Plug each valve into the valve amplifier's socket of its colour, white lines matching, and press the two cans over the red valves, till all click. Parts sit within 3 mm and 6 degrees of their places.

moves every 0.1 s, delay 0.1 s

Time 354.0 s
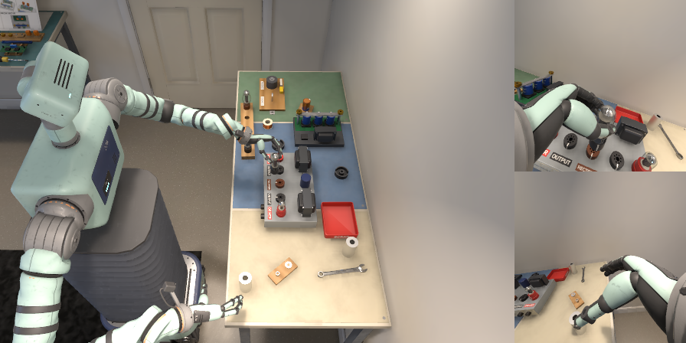C553 R479749337528558577594500466080t513490603i518589604m503590605e377739287 L518764460547550427416500446025t514482605i518445606m503443605e415760516

L512519468499511500500
L506519483500506500500
L502515494500503500500
L500508499
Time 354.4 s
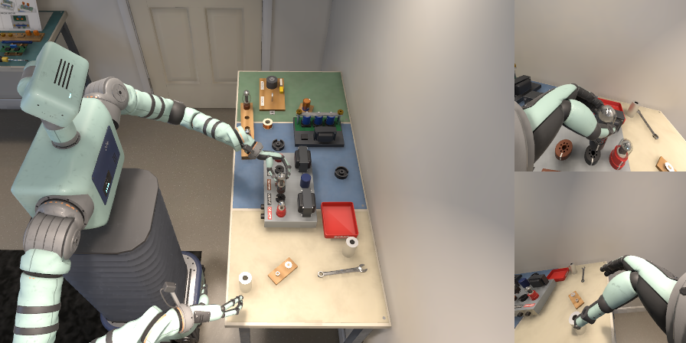C553 R480749337527557577594500466080t513490603i518589604m503590605e377740288 L523770447534550421408500460025t514482605i518445606m503443605e424758511

Lt501484496
hold
hold
L500503500502500500500
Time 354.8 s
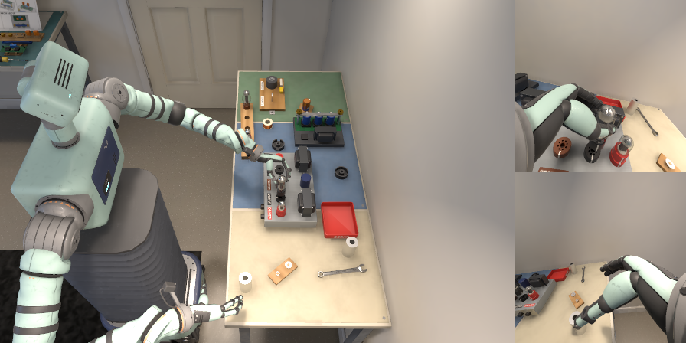C553 R479749337528557577594500466080t513490603i518589604m503590605e377740288 L523773446533550420408500462025t513482605i518445606m503443605e424758511

L501507500504501501500
L501510500
L500511500
L499512500
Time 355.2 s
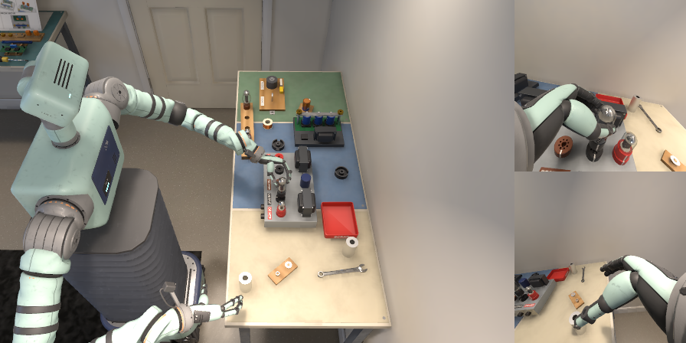C553 R479749337528557577594500466080t513490603i518589604m503590605e377739288 L524776446532553422407500463025t513482605i518445606m503443605e425757510

L499511500
L499507500
hold
hold
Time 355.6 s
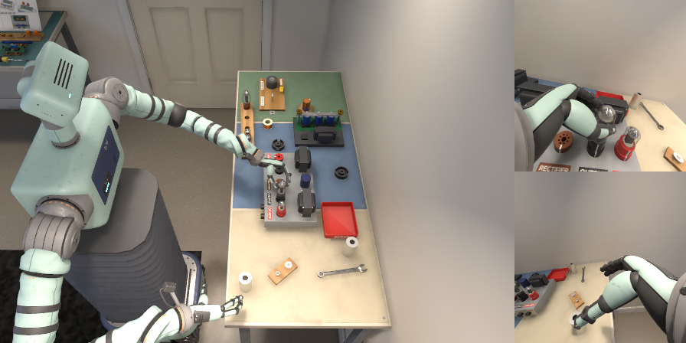C553 R479749337528557577594500466080t513490603i518589604m503590605e377740288 L524780446532553422407500463025t513482605i518444606m503443605e425759509

hold
L499504501t501474491i499518494m500508497
L499508501t504462482i499526488m500512495
L499509500t504460480i499528487m501513495
L499512501t504460480i499529487m501514495
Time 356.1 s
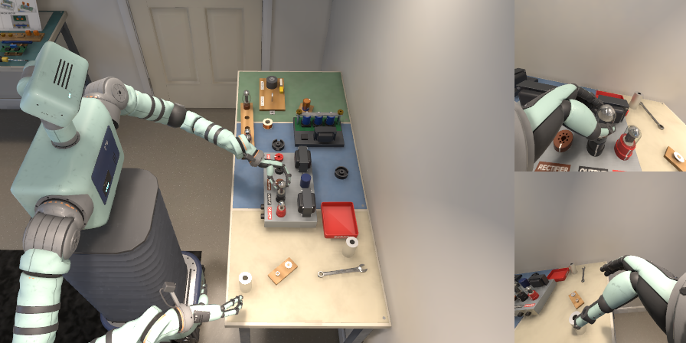C553 R479749337528557577594500466080t513490603i518589604m503590605e377739288 L524781446532553421407501463023t514480604i518445606m503443605e424759509

L500515501i499530486
L500517501i498530486
hold
L500514501
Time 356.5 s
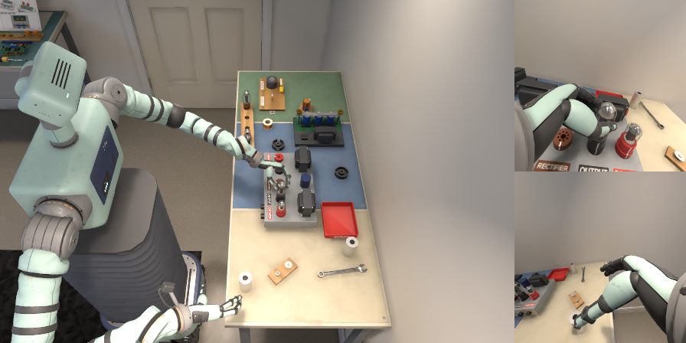C553 R479749337528557577594500466080t513490603i518589604m503590605e377740288 L523782445533552421407502463022t518479604i519445606m504443605e424759508

hold
hold
hold
L500508501
L500503501
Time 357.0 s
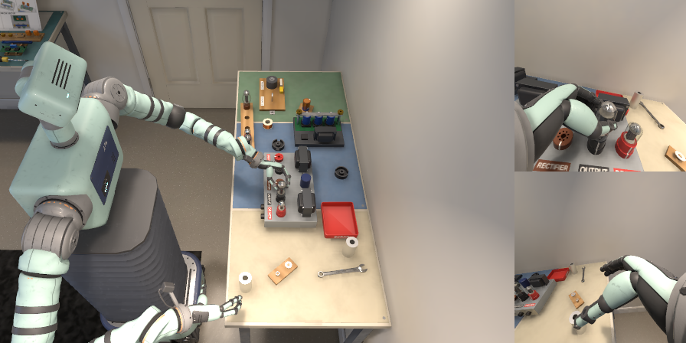C553 R479749337528557577594500466080t513490603i518589604m503590605e377740288 L523782445533552421407502463022t518479604i519445606m504443605e424760508

L500499501
L500497501
L500497501
hold
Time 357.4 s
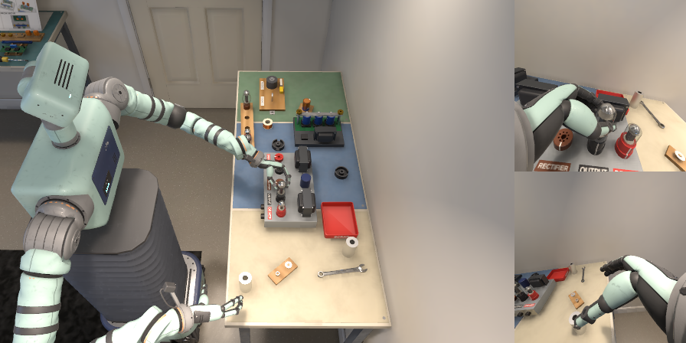C553 R480749337527557577594500466080t513490603i518589604m503590605e377740287 L523782445532553422407501463022t516480604i518445606m503443605e424760509

Lt503460480
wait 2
Lt501478493i499515495m500508498
Lt499500500i500501500m500501500
Lt500501500i500499500m500499500
Lt500501500i500498500m500498500
Li500498500m500497500
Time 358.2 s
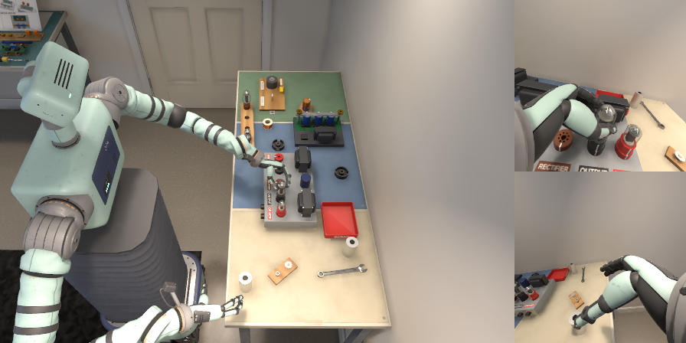C553 R479749337527557577594500466080t513490603i518589604m503590605e377739287 L524781445532553422407500463027t515483605i518444606m503443605e424759509

Lt501501500i500497500m500497500
Lt500506499i500492499m500492500
Lt499512499i500487499m500487500
Lt498512500i499486500m501486500
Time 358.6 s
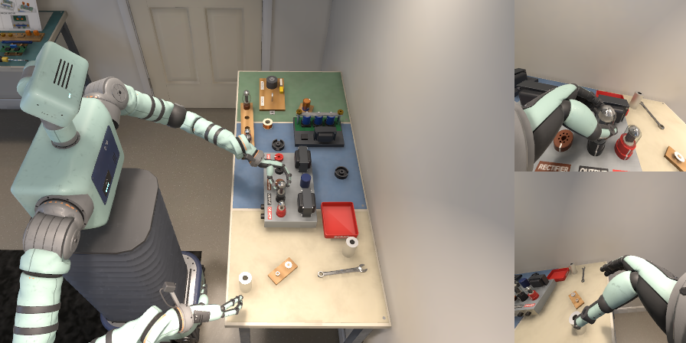C553 R479749337528557577594500466080t513490603i518589604m503590605e377739288 L524781446532553422407501463031t515484605i518442606m503440605e424759509

Lt498507500i499490500m501492500
hold
hold
L499497502
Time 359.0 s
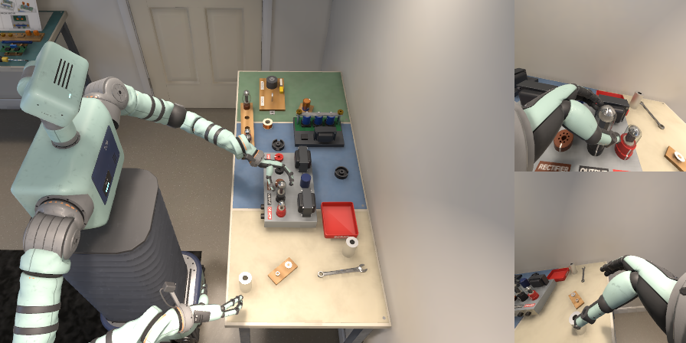C553 R479749337528557577594500466080t513490603i518589604m503590605e377740288 L524781446532553422407500463056t513495604i518426606m504426605e424759509

L497490504
L496483508500499500500e500493512
L495479512
L492480520500497500500
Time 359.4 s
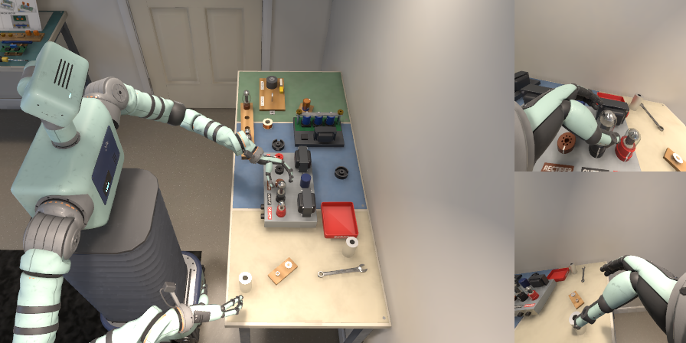C553 R479749337527557577594500466080t513490603i518589604m503590605e377740287 L523778447532553422407500462056t513495604i517426606m504426605e424758512

L488485533500492500500
L484491542500488500500
L483494547499486500500
L483496549499486499500
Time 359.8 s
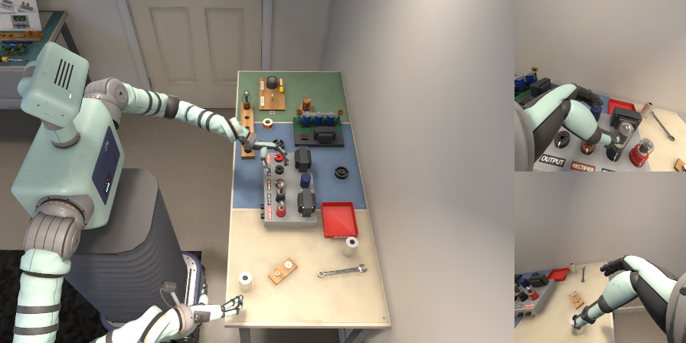C553 R479749337527557577594500466080t513490603i518589604m503590605e377740287 L518769461541554426412500452056t513495604i517426606m504426605e416757519

L483497550500486499500
L483497550500485500500e469501512
L483496549499485500500e471500510
L483497549500485499500e471500507
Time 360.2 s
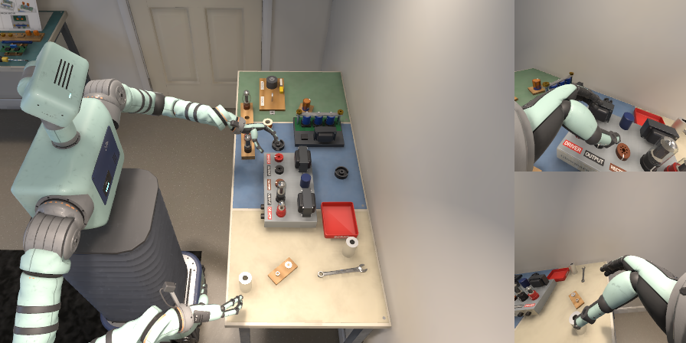C553 R479749337527557577594500466080t513490603i518589604m503590605e377740287 L512767480554553435423500436056t513495604i517426606m504426605e402758525

L483499550500485499500e472501505
L483500550500485500500e474501503
L483502549500485500500e476502502
L484504549500484499500e477502500
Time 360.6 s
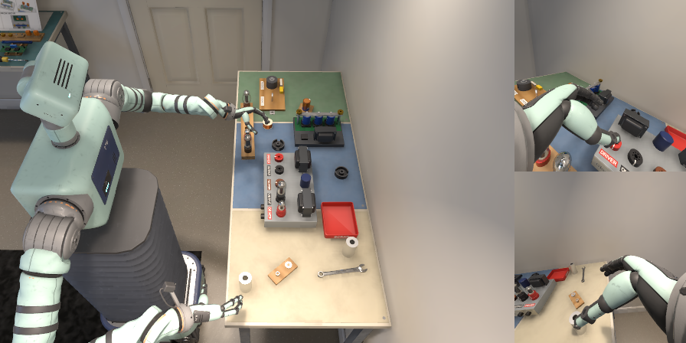C553 R479749337528557577594500466080t513490603i518589604m503590605e377740288 L505766503568552448439500421056t513495604i517426606m504426605e389758528

L484507550499484499500
L483509549499485500500
L483511549500485500500
L484512549500484499500
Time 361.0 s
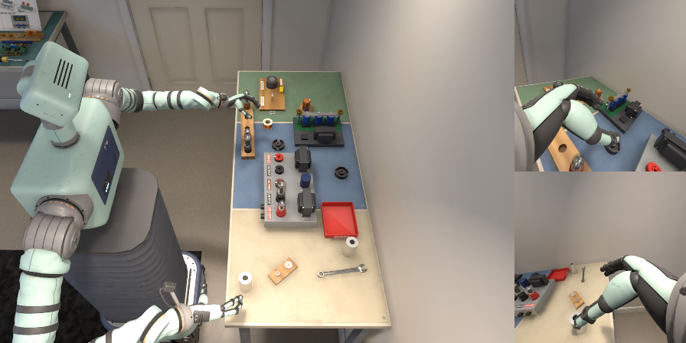C553 R479749337528557577594500466080t513490603i518589604m503590605e377739288 L496767527579551466461500408056t513495604i517426606m504426605e380759527

L484512549500484499500e490505494
L484513548500485500500e493503496
L484513548500485500500e496504495
L485513548500485500500e499505495
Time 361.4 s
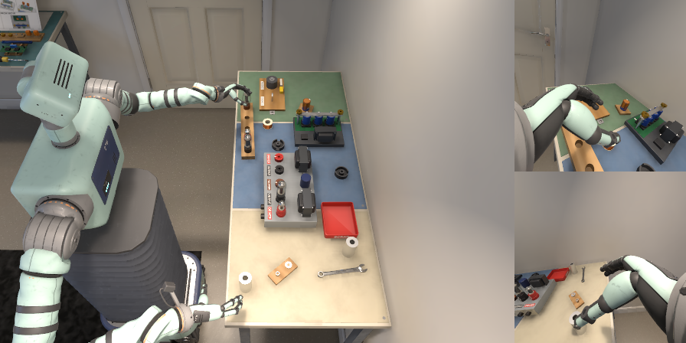C553 R479749337528557577594500466080t513490603i518589604m503590605e377740288 L489772549585551485482500402056t513495604i517426606m504426605e375760525

L485512547501485500500e502505495
L487510540501487500500e504504495
L491508529500490500500e504503496
L494507518500494500500e504502498
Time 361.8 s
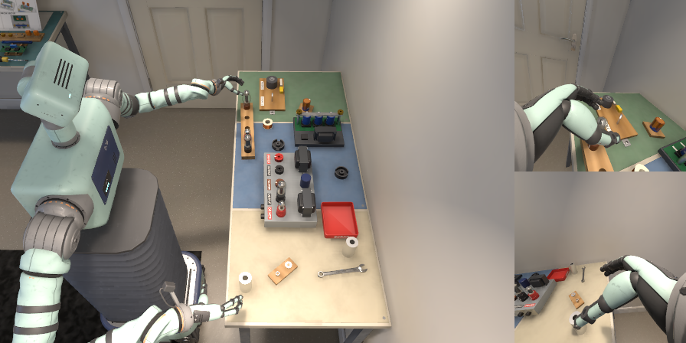C553 R479749337528557577594500466080t513490603i518589604m503590605e377739287 L483776570586550503503500400056t513495604i517426606m504426605e375762524

Le502502499
L499501501500499500500
hold
hold
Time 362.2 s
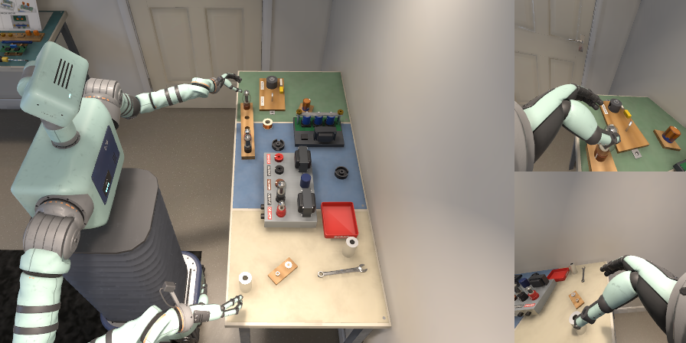C553 R479749337528557577594500466080t513490603i518589604m503590605e377740287 L481777574586550507508500400056t513495604i517426606m504426605e376762523

hold
L503508500
L506514499500500499500
L508520499
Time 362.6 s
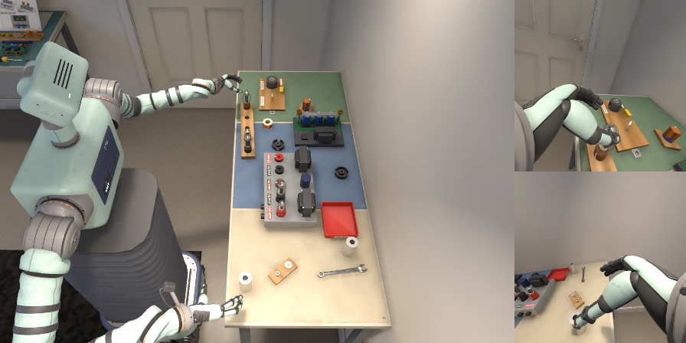C553 R479749337528557577594500466080t513490603i518589604m503590605e377740287 L482778574586550507508500400056t513495604i517426606m504426605e377763523

L510524501
L510523501
L508521500e511502496
L506517500e508501498
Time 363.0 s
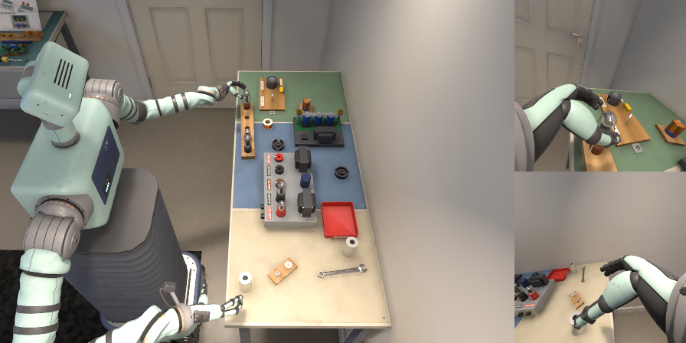C553 R479749337528557577594500466080t513490603i518589604m503590605e377740287 L487788574587550507508500400056t513495604i517426606m504426605e382766519

L504511500
L502506500
L500502500
hold
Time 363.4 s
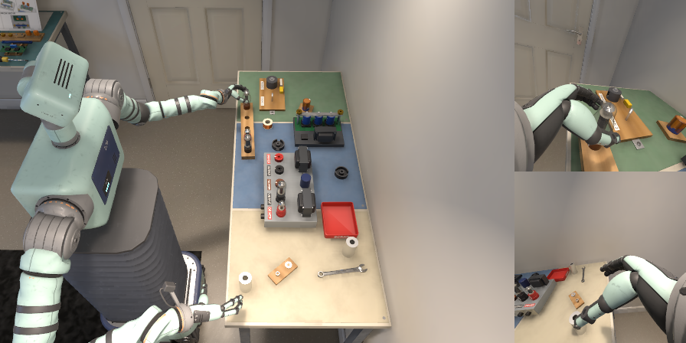C553 R479749337528557577594500466080t513490603i518589604m503590605e377740287 L488792574586550507508500400056t513495604i517426606m504426605e385766518

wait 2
Lt500494500i500504500m500505500
hold
Lt500494500i500504500m500505500
Lt500495500i500504500m500505500
Lt500496500i500505500m500505500
